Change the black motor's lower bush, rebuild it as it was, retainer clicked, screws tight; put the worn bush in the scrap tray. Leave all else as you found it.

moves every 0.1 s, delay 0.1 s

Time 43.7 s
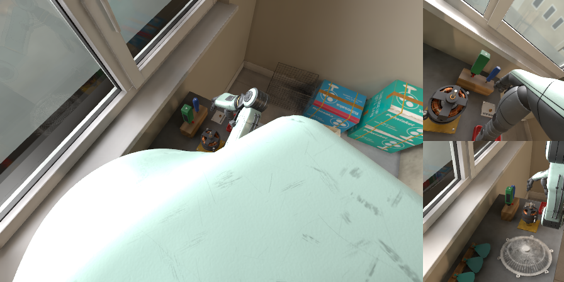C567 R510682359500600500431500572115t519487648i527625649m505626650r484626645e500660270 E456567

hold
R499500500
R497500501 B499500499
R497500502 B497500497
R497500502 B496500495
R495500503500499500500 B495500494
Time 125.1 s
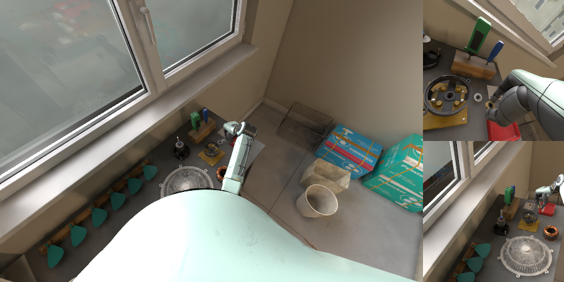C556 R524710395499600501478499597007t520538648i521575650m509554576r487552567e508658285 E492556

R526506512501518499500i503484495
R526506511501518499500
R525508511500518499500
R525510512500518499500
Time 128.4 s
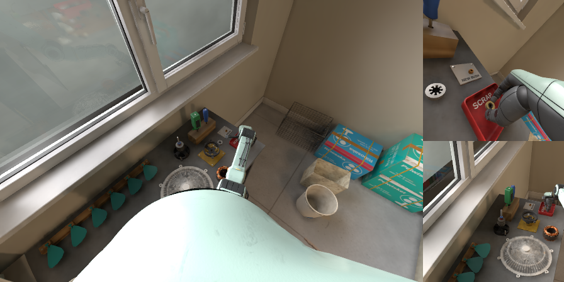C556 R543729406500600502525498597008t520537649i521576650m509552581r487550572e512652295 E492556

R500486500
R500482500
R498482501499499500500m499500501r500500501
R492485509499496500500
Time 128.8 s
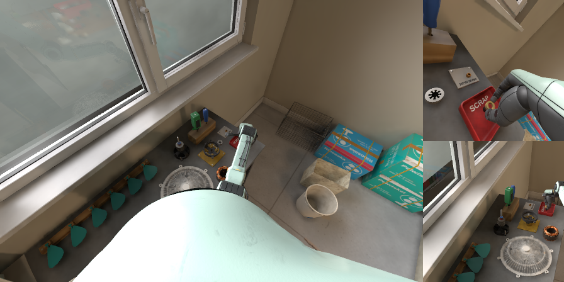C556 R543722406500600502524498597008t520537649i521576650m508552581r487550572e512653294 E492556

R485488519500493500500t500504499
R478495526500491500500i500496499m500500501
R474502530500489500500
R475504530500489500500r500500501
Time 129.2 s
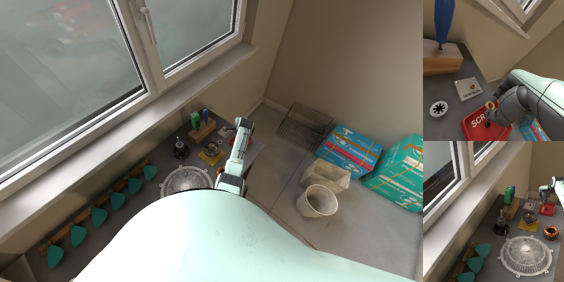C556 R534720416501600501511499599008t520537649i521577650m508552582r487550573e512647304 E492556

R478504527501490501500m500500501
R482504522501492501500
R487503516500495500500
R492501509500497500500
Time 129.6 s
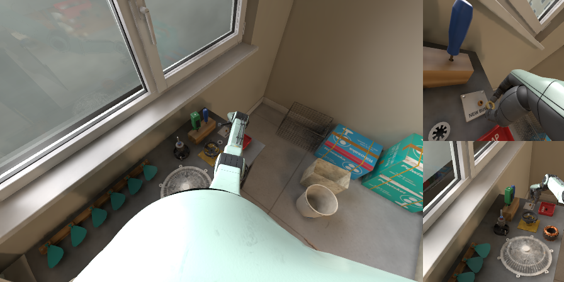C556 R526722426500600501499499600008t520537649i521577650m508552583r487550574e512636316 E492556

hold
R500500499501500500500
hold
hold
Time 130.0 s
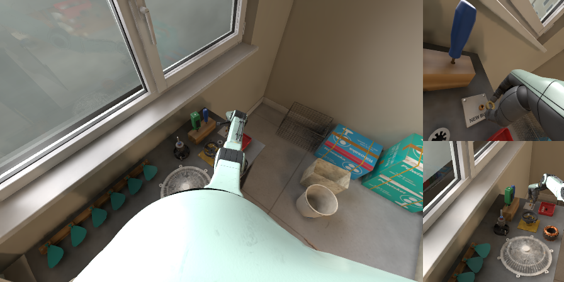C556 R525722427500600502498498600008t520537649i521577650m508552583r487550574e512635317 E492556

hold
R495506500
R490511500
R492510500
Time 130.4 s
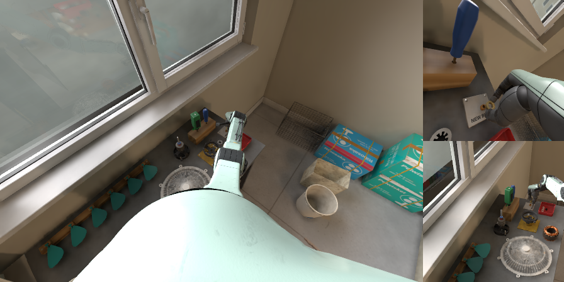C556 R523724427500600502498498600008t520537649i521577650m508552583r487550574e511634318 E492556

R497507500
R499506500
R500506500
R500506500
